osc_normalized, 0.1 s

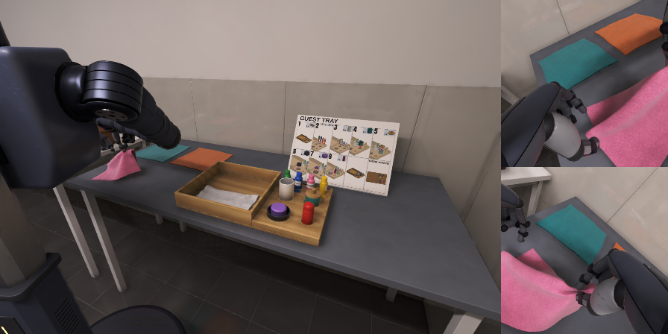R 545 93 144, 6 7 -100, 98 -21 4, 0, tips 13 39 124, 21 53 125, 6 45 62, -10 43 56, -22 42 51. L 615 244 86, -18 -31 -93, -86 52 0, 27, tips 15 -17 124, 15 -76 126, 7 -43 74, -10 -40 66, -21 -39 59. Base. Camera -449 -551 534, 90 6 -43, 6 -100 -2

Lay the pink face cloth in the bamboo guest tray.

[0.000, 0.000, 0.000, 0.000, 0.000, 0.000, 1.00, 0.000, 0.000, 0.000, 0.000, 0.000, 0.000, 0.000, 0.000, 0.000, 0.000, 0.000, 0.000, 0.000, 0.000, 0.000, -0.006, -0.012, -0.030, -0.007, 0.004, 0.000, 0.43, 0.000, 0.000, 0.000, 0.000, 0.000, 0.000, 0.000, 0.000, 0.000, 0.000, 0.000, 0.000, 0.000, 0.000, 0.000, 0.000, 0.000, 0.000]
